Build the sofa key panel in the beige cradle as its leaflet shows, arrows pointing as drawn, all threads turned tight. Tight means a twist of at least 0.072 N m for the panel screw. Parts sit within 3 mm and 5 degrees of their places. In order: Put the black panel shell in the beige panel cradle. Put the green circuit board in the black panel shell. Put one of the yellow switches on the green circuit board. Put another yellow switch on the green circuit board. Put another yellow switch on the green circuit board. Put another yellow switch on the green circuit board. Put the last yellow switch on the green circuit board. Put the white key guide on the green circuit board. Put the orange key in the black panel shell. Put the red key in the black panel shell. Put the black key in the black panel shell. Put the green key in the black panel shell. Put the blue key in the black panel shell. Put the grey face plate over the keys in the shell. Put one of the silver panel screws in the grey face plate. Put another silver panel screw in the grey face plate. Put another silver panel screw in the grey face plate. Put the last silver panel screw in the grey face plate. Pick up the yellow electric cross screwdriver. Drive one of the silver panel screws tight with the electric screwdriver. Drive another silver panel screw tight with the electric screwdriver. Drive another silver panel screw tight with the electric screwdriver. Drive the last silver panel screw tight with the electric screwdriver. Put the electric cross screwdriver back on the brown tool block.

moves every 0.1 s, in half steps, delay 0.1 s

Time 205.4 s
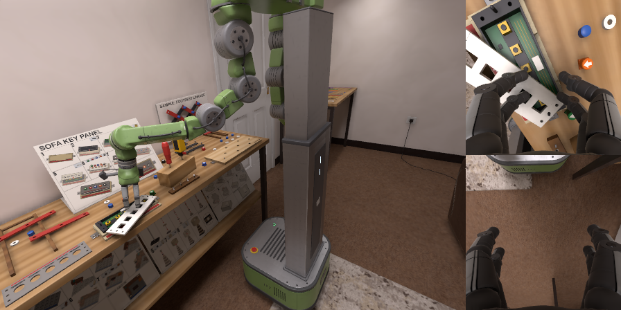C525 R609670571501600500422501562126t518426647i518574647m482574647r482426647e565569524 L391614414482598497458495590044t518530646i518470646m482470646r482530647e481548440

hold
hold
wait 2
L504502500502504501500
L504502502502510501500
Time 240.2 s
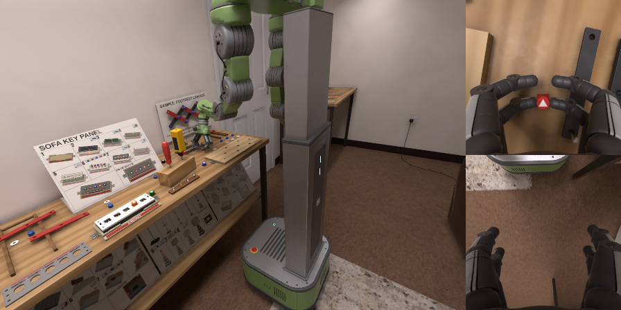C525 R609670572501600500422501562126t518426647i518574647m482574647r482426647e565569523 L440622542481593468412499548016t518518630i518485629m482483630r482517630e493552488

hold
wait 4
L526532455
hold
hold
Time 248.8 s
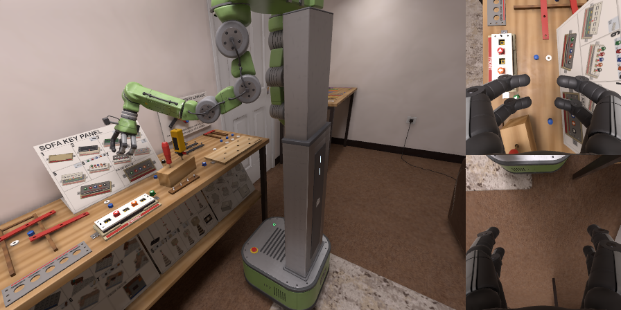C525 R609670571501600500422501562126t518426647i518574647m482574647r482426647e565569523 L378576451464585463428499569034t518525630i518475631m482475631r482525631e482543457

L547502608484512510500
L554516607484512510500
L557526606482512509500
L559540600482512509500
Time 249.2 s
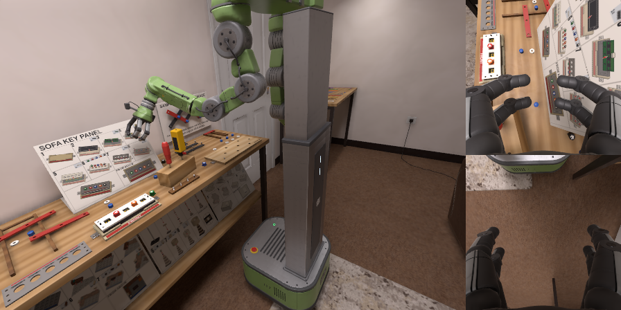C525 R609670571501600500422501562126t518426647i518574647m482574647r482426647e565569523 L383570476451576458434499575034t518525630i518475631m482475631r482525631e488545464

L559554596485510508500
L558574589489508504500
L556592579492504498500
L549608560
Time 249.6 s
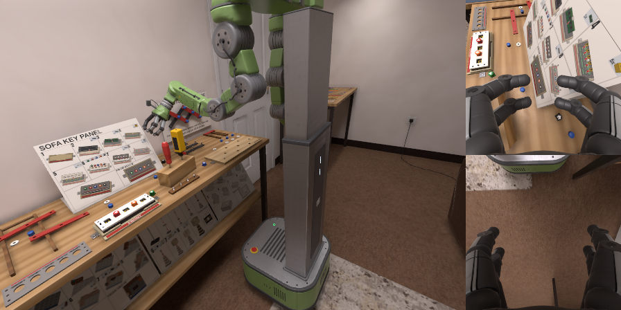C525 R609670571501600500422501562126t518426647i518574647m482574647r482426647e565569523 L390575497442568455439500579034t518525630i518475631m482475631r482525631e491547469

L540618541
L533624520
L527618504
L525608489496502494500
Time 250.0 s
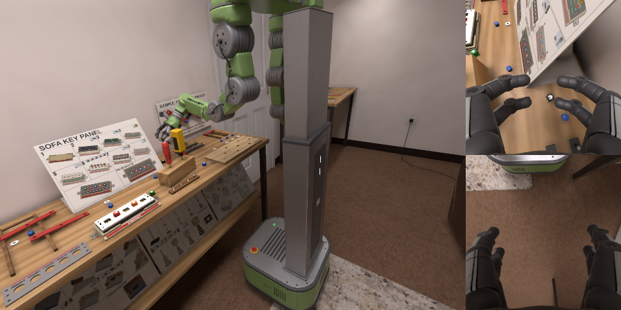C525 R609670572501600500422501562126t518426647i518574647m482574647r482426647e565569523 L395596512442568454439501579034t518525630i518475631m482475631r482525631e489551477

L524596478
L527586471494500495500
L529574467
L532558464
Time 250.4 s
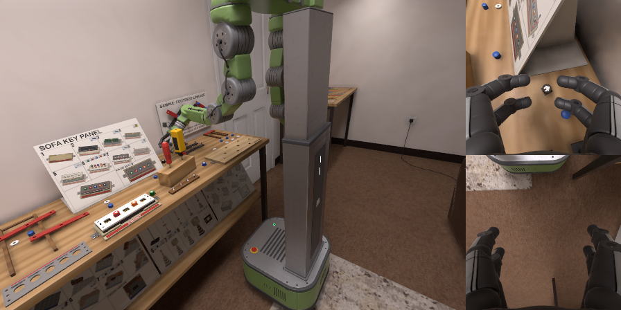C525 R609670571501600500422501562126t518426647i518574647m482574647r482426647e565569524 L394609515442568454439501579034t518525630i518475631m482475631r482525631e487552480

L535548459
L536544457493502492500
hold
hold
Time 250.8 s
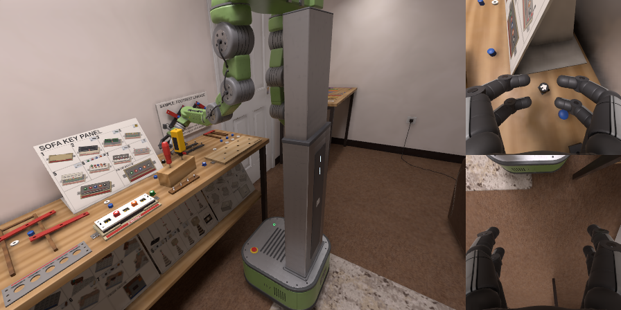C525 R609670571501600500422501562126t518426647i518574647m482574647r482426647e565569524 L393609515442568456439500579034t518525630i518475631m482475631r482525631e487552480

hold
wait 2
L539550454
hold
hold
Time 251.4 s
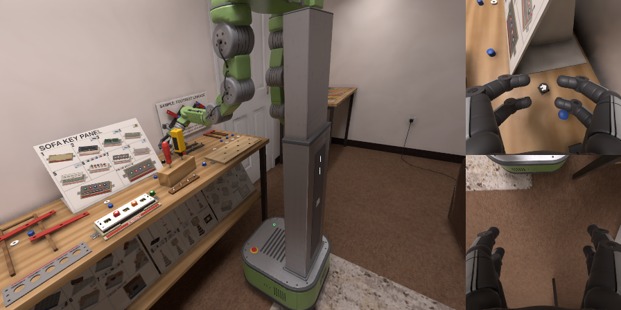C525 R609670572501600500422501562126t518426647i518574647m482574647r482426647e565569524 L393610515442568456439500579034t518525630i518475631m482475631r482525631e487553479

hold
L532560446t500497500i500502499m500501499r500499499
L522572438489500490500t500495499i500505498m500504498r500496498
L519576436491500491500t500498500i500501500m500501500r500499500
L520572439t500498499i500503499m500503499r500497499
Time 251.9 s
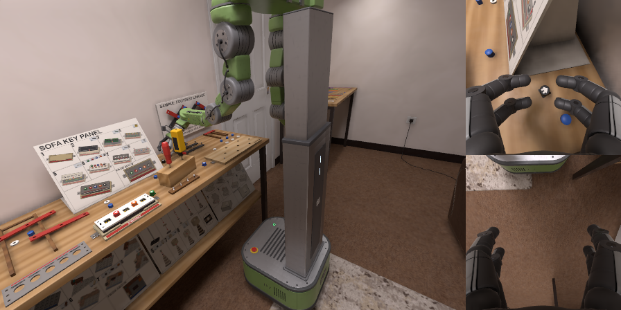C525 R609670572500600500422501562126t518426647i518574647m482574647r482426647e565569524 L391612513442568455439501579030t518523630i518476630m482476630r482524630e485553480

L529576438
L534574441
L540568443t500499500i500502500m500502500r500498500
L544560448t500501501i500500501m500500501r500500501
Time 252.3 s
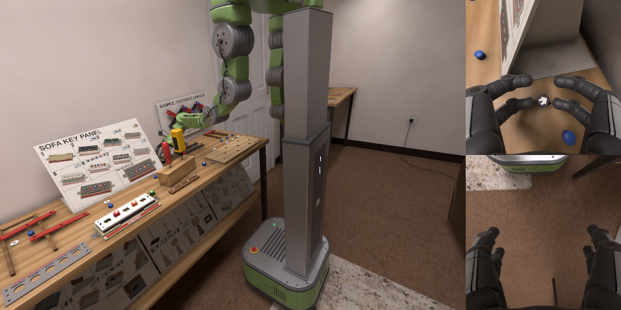C525 R609670571501600500422501562126t518426647i518574647m482574647r482426647e565569524 L386617511442568455439500579026t518521629i518479629m482479629r482521629e483553480

L547554451i500499501m500499501
Lr500501501
L550548450494500495500m500499501
Lt500497501i500502501m500502501r500498501
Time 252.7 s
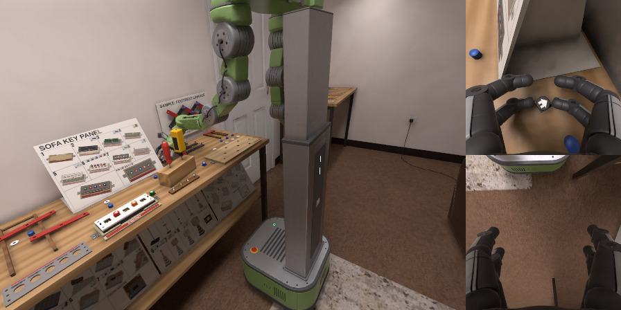C525 R609670571501600500422501562126t518426647i518574647m482574647r482426647e565569524 L386620510442568455439501579027t518522630i518478630m482479630r482521630e482553480

Lt500495500i500505500m500504500r500496500
Lt500495500m500505500r500495500
Lt500496500i500505500m500505500r500495500
Lt500501500i500501500m500501500r500499500
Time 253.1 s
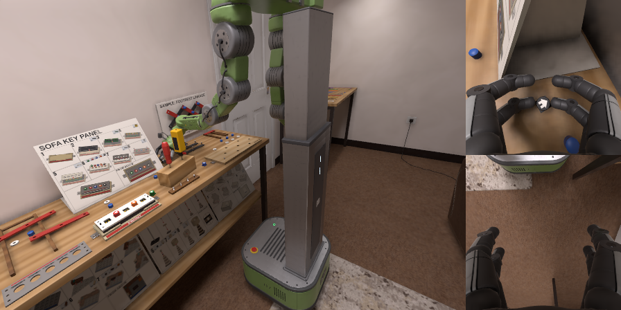C525 R609670571501600500422501562126t518426647i518574647m482574647r482426647e565569524 L386620510442568455439500579020t518518631i518482631m482481630r482518630e482554480

L549546452493500492500t500500499i500503499m500503499r500497499
Lm500503498
Lt500498499i500503498m500504498r500496498
hold
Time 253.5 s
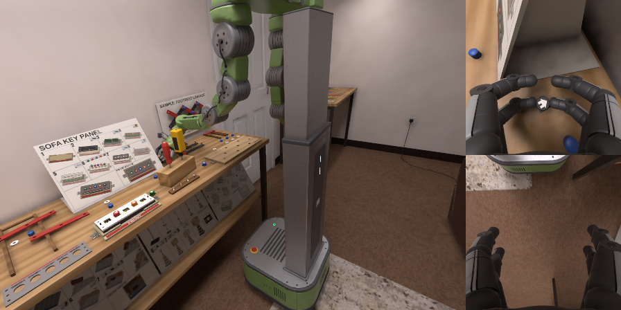C525 R609670571501600500422501562126t518426647i518574647m482574647r482426647e565569524 L386620510442568455439500579015t518517630i518485630m482483630r482517630e482553480

hold
Li500501500
L550544450
hold
hold
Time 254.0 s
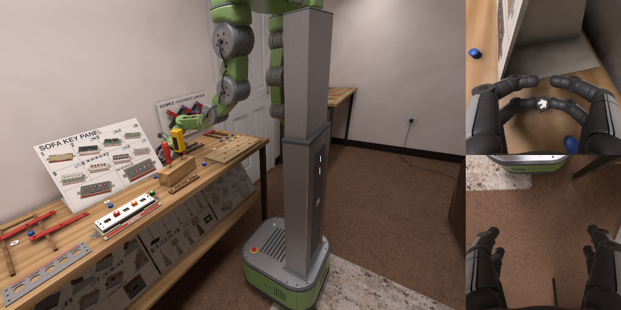C525 R609670571501600500422501562126t518426647i518574647m482574647r482426647e565569524 L386620510442568455439500579012t518515629i518487629m482483630r482516630e482553480

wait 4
L551544453
hold
L550544450
hold
hold
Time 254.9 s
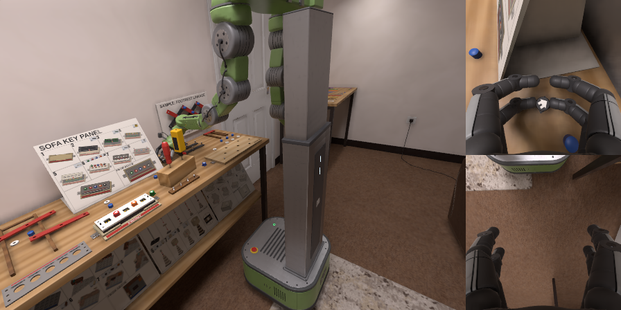C525 R609670572501600500422501562126t518426647i518574647m482574647r482426647e565569524 L386619510442568455439500579012t518515629i518487629m482483630r482516630e482553480

L551538453
L553528457
L560518462
L567510470491500491500
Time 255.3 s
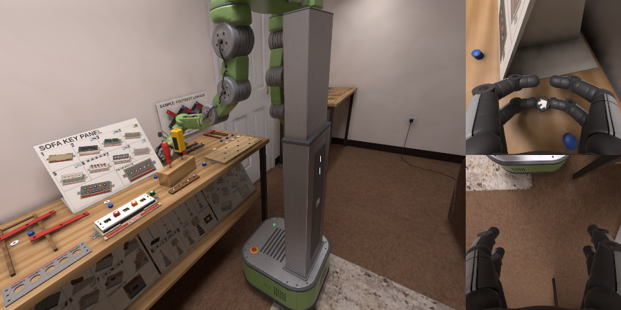C525 R609670571501600500422501562126t518426647i518574647m482574647r482426647e565569524 L387617511442568455439500579012t518515629i518487629m482483630r482516630e483553480

L573500477
L571494480492500494500
L562512471
hold
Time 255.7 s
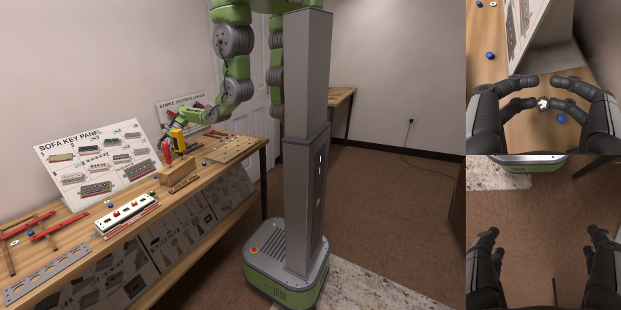C525 R609670571501600500422501562126t518426647i518574647m482574647r482426647e565569524 L392607516442568456439499579012t518515629i518487629m482483630r482516630e486552480

hold
hold
hold
hold
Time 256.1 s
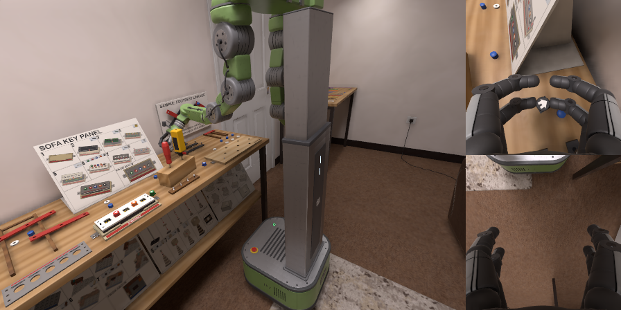C525 R609670572501600500422501562126t518426647i518574647m482574647r482426647e565569524 L393606516442568455439500579012t518515629i518487629m482483630r482516630e487552480

L537546458
L538530452
L540506442492502494500
L541480426494502495500
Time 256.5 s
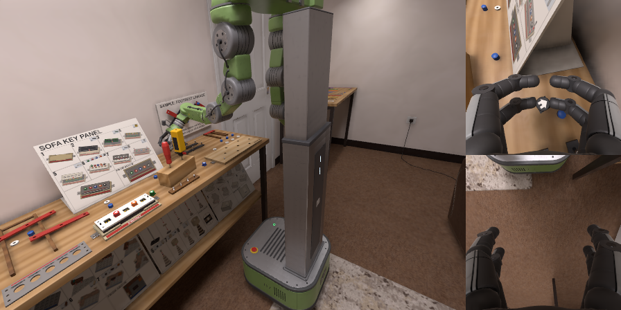C525 R609670572501600500422501562126t518426647i518574647m482574647r482426647e565569524 L394602514442568456439499579012t518515629i518487629m482483630r482516630e488552477

L538460410494500495500
L526450397494502495500
L508450389494508495500
L489454382494512495500
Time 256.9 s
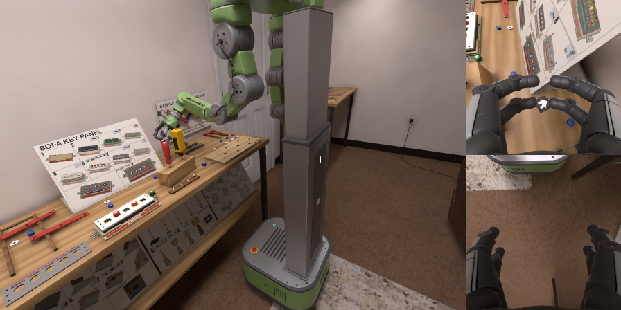C525 R609670571500600500422501562126t518426647i518574647m482574647r482426647e565569524 L393585499440568458442499581012t518515629i518487629m482483630r482516630e495551467

L473458384494512495500
L460458387495512496500
L454462390499512497500
L453470397499510497500
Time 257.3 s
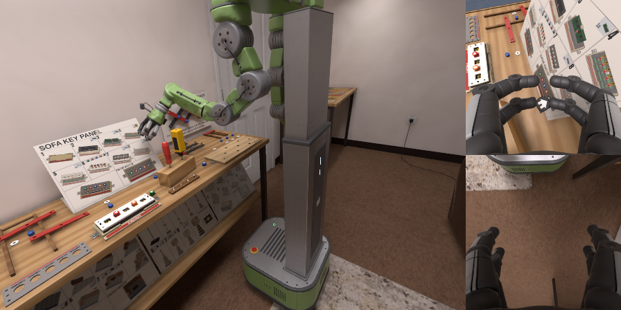C525 R609670571501600500422501562126t518426647i518574647m482574647r482426647e565569524 L383572477437569464450500587012t518515629i518487629m482483630r482516630e495549460

L458476405498504499500
L464480417
L469484430
L473488443
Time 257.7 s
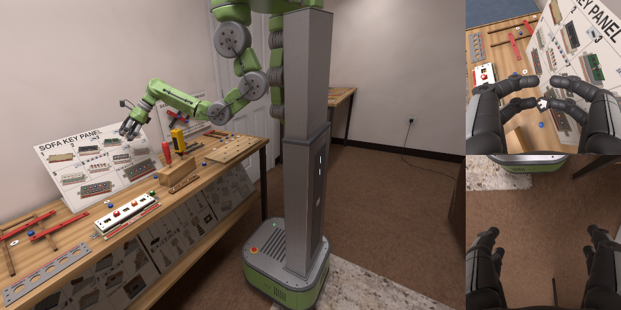C525 R609670571501600500422501562126t518426647i518574647m482574647r482426647e565569524 L374566462437569464452501588012t518515629i518487629m482483630r482516630e491548458

L482492454502500501500
L491496467
hold
hold
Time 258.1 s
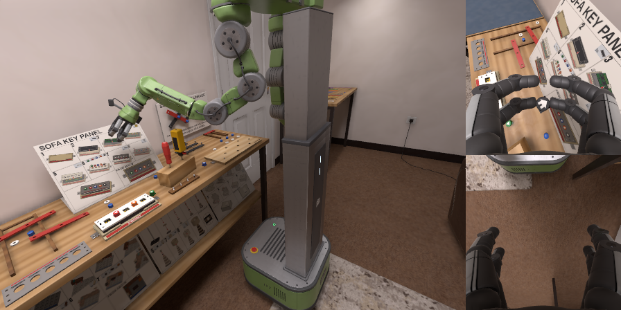C525 R609670571501600500422501562126t518426647i518574647m482574647r482426647e565569524 L369563454437569465452500588012t518515629i518487629m482483630r482516630e487546456

hold
hold
hold
hold
L504506495
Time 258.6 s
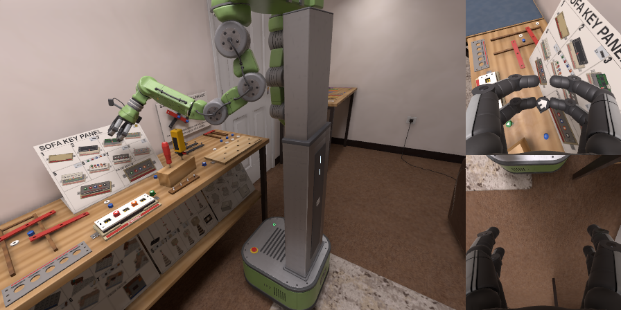C525 R609670571501600500422501562126t518426647i518574647m482574647r482426647e565569523 L369563455436569465452500588012t518515629i518487629m482483630r482516630e487546456

hold
hold
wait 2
B499499500
L507508494 B497499500
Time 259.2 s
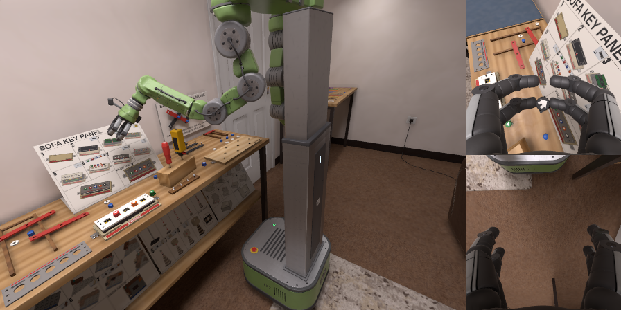C525 R609670571501600500422501562126t518426647i518574647m482574647r482426647e565569524 L368562455436569465452500588012t518515629i518487629m482483630r482516630e487546456

B496498500
B495497500
B493496500
L510512493 B492496499
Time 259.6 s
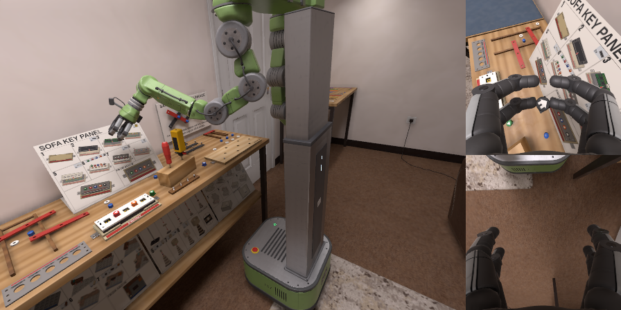C525 R611670571501600500422501562126t518426647i518574647m482574647r482426647e567569523 L370562455436569465452500588012t518515629i518487629m482483630r482516630e488546456

B492496499
B492496499
B491495500
B490495500
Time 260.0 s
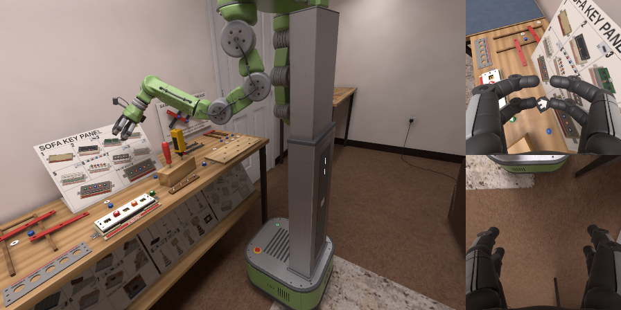C525 R615670570501600500422501563126t518426647i518574647m482574647r482426647e571569522 L374562454436569465452500588012t518515629i518487629m482483630r482516630e492546455

L507508494 B490495500
B491495499
B492496499
B493496500
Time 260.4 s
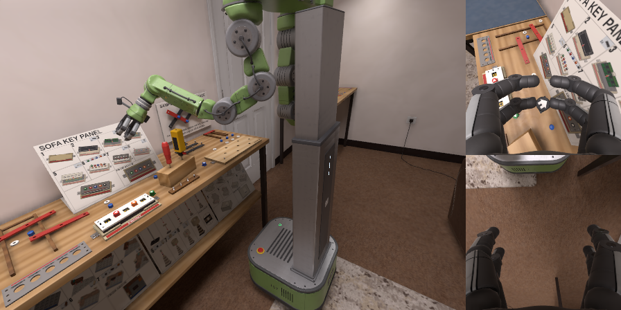C525 R620670569501600500422501563126t518426647i518574647m482574647r482426647e576569521 L379562454436569465452500588012t518515629i518487629m482483630r482516630e498546455

L505510494 B494497500
B495497500
L505506494 B495498500
B497498500
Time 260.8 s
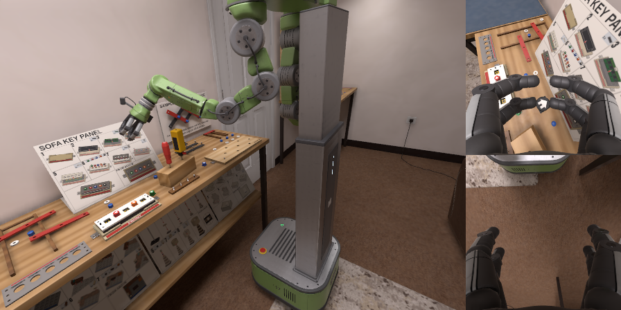C525 R622670569501600500422501563126t518426647i518574647m482574647r482426647e578569521 L381562453436569465452500588012t518515629i518487629m482483630r482516630e500546454

hold
B497498499
B491495499
B487493499
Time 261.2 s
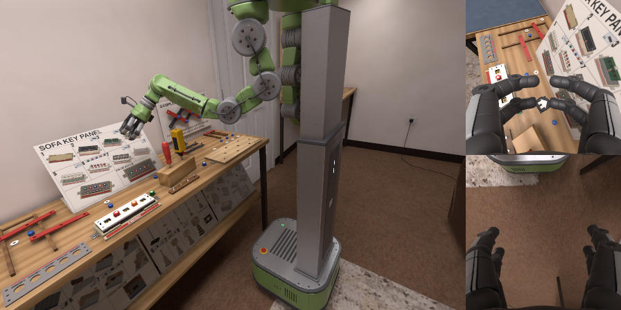C525 R624670569501600500422501563126t518426647i518574647m482574647r482426647e580569521 L383562453436569465452500588012t518515629i518487629m482483630r482516630e501546454

B490495500
L517508492
L510520493
hold
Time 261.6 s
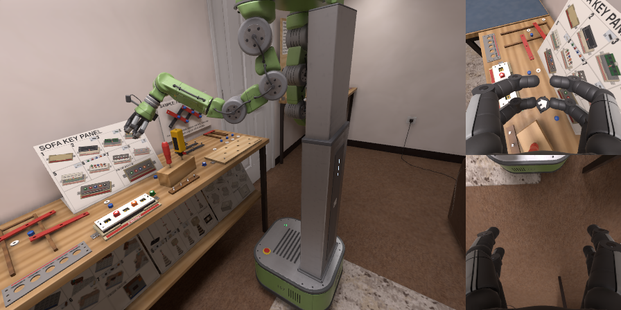C525 R629670567500600500422500563126t518426647i518574647m482574647r482426647e584569520 L388560452435568465452500588012t518515629i518487629m482483630r482516630e505546453

L494512495
L501500494
L510496493
hold
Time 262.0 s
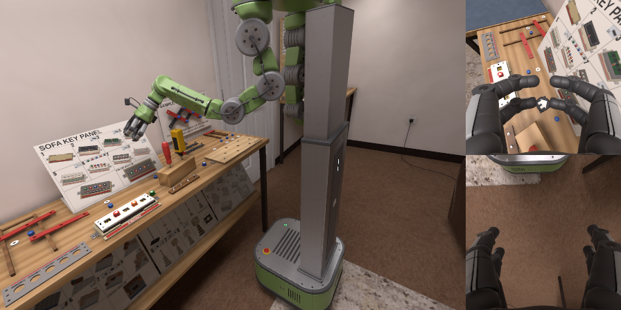C525 R628670568501600500422501563126t518426647i518574647m482574647r482426647e584569520 L386562453436569465452500588012t518515629i518487629m482483630r482516630e505546453

L512510493
L510518493
R504502497 L504510495
L503504495
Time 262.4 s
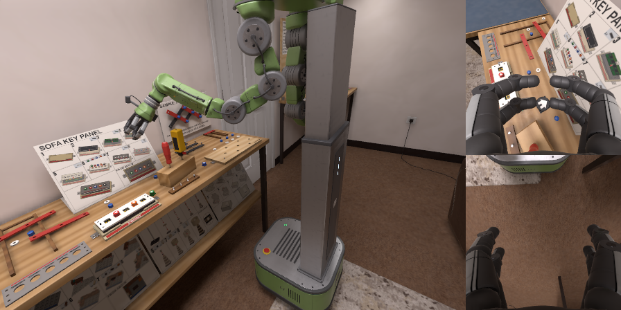C525 R628670568500600500422501563126t518426647i518574647m482574647r482426647e584569520 L387562453436569465452500588012t518515629i518487629m482483630r482516630e505546453

hold
hold
R505504498
R505514498e501510487 L507520494e445504523
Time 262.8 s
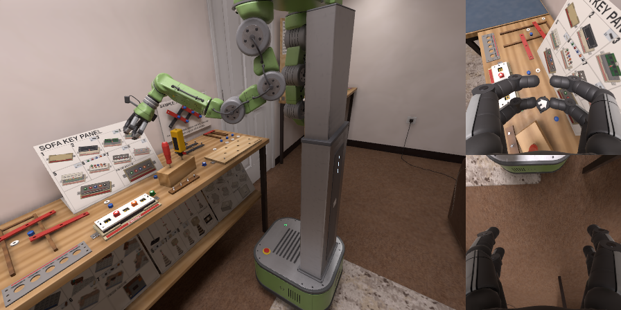C525 R628670568501600500422501563126t518426647i518574647m482574647r482426647e584569520 L386561453436569465452500588012t518515629i518487629m482483630r482516630e504546453

R505530498e501526487 L507536494500500500500e443520522
R505540498e501538487 L505544494e445530523
R505534498e501534487 L504538495e443524522
R505522498e501520487 L504524495e443510522
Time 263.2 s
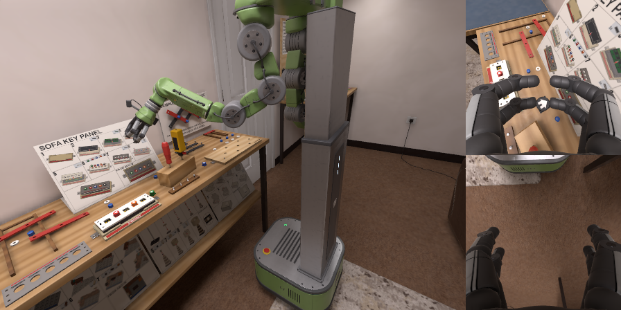C525 R628676568501600500422501563126t518426647i518574647m482574647r482426647e584576520 L387567453436569465453500588012t518515629i518487629m482483630r482516630e504553454

hold
hold
hold
hold
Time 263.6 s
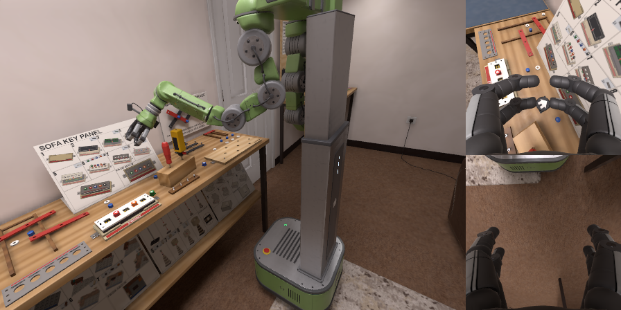C525 R628678568501600500422501563126t518426647i518574647m482574647r482426647e584577520 L387569453436568465453500588012t518515629i518487629m482483630r482516630e504554454

L502508492
L493520477502502501500
L485534457502504501500
L476548438500504500500
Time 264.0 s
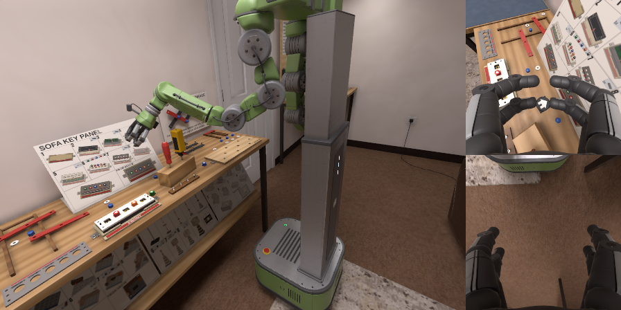C525 R628678568501600500422501563126t518426647i518574647m482574647r482426647e584577520 L385571450435568466453500589012t518515629i518487629m482483630r482516630e504555452

L470560427500506500500
L479574417502508501500
L491584414502508501500
L514584418500508500500
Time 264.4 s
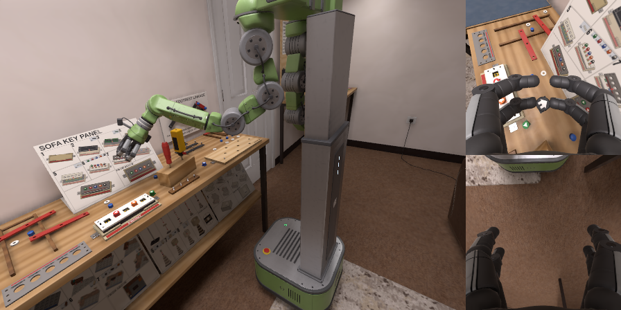C525 R628678568501600500422501563126t518426647i518574647m482574647r482426647e584577520 L379583436434569469458500591012t518515629i518487629m482483630r482516630e503558448

L534580428499508502500
L550572440499508502500
L554560450502506501500
L552552460500504500500
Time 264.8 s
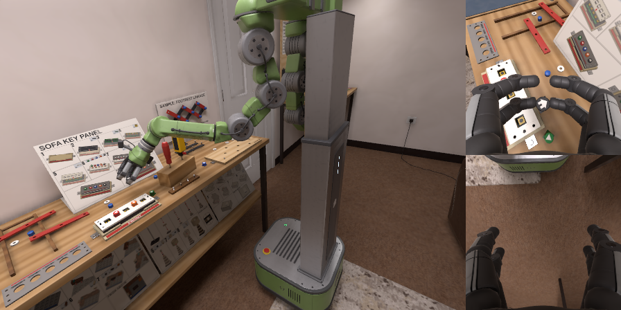C525 R628678567501600500422501563126t518426647i518574647m482574647r482426647e584577520 L385599423432568473463500593012t518515629i518487629m482483630r482516630e512563445

L544542468500504500500
L537534473
L528524478
L518516486
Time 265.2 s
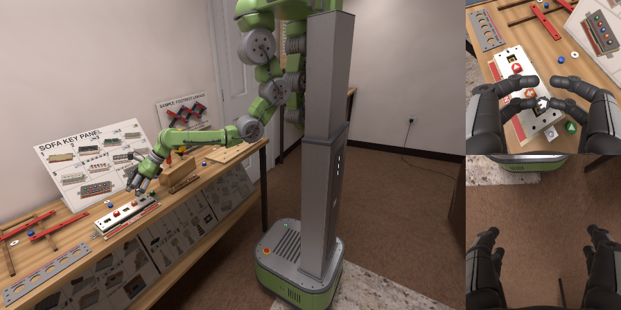C525 R628678568501600500422501563126t518426647i518574647m482574647r482426647e584577520 L393606417431568475465500594012t518515629i518487629m482483630r482516630e519565446

hold
hold
hold
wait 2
L508506493
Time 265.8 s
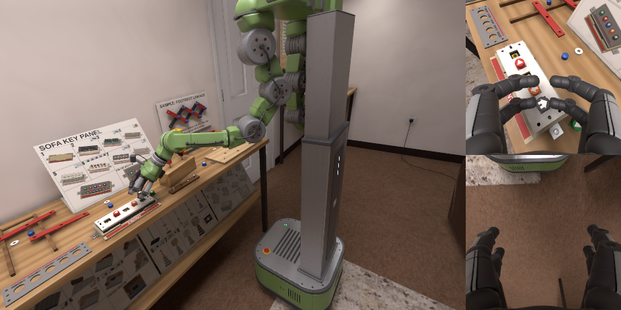C525 R628678568501600500422501563126t518426647i518574647m482574647r482426647e584577520 L394607417431568475465500594012t518515629i518487629m482483630r482516630e519565446

L509508491
hold
hold
hold
L504514497
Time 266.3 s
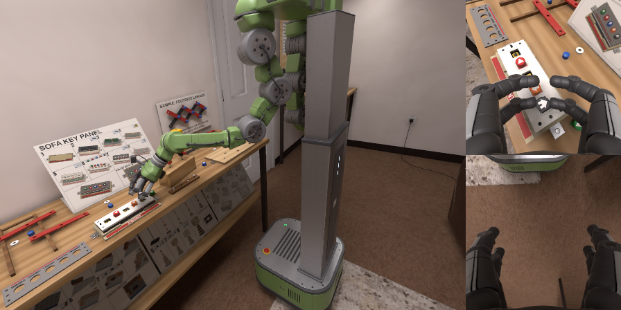C525 R628678568501600500422501563126t518426647i518574647m482574647r482426647e584577520 L395608416431568475465500594012t518515629i518487629m482483630r482516630e519565446

L503522499
L504520497
L504514495
hold
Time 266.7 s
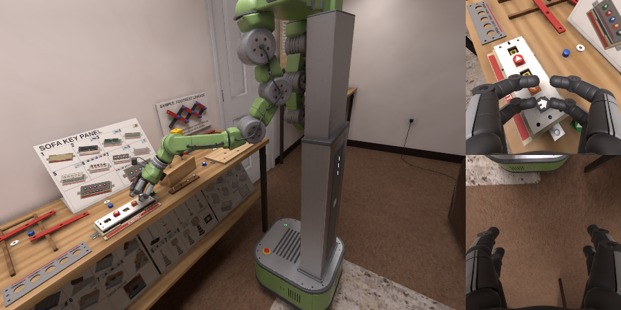C525 R628678568501600500422501563126t518426647i518574647m482574647r482426647e584577520 L394611417431568475465500594012t518515629i518487629m482483630r482516630e519566446

hold
hold
L505508494
L505512494
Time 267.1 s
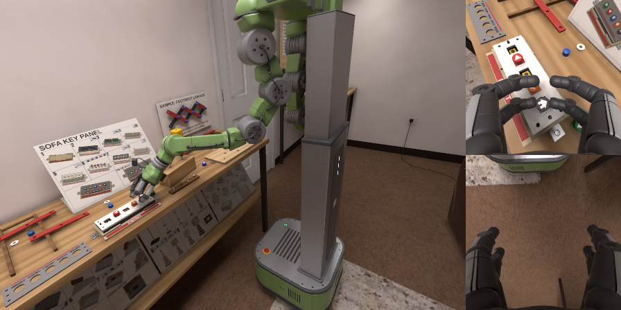C525 R628678568501600500422501563126t518426647i518574647m482574647r482426647e584577520 L394611417431568475465500594012t518515629i518487629m482483630r482516630e519566446

L505514494
L505512494
hold
hold
